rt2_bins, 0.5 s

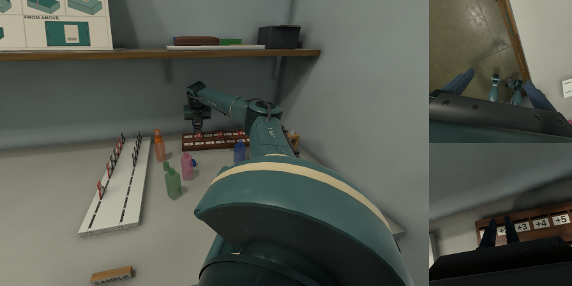R 442 -766 66, 26 -43 -86, -86 -52 0, 19. L 520 169 247, 0 0 -100, 0 -100 0, 110. Base. Head -67 29. Camera 65 -83 408, 34 -80 -49, -92 -39 0

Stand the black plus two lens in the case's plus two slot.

0 128 128 124 128 128 128 218 128 128 128 128 128 128 0 128 128 128 128 128
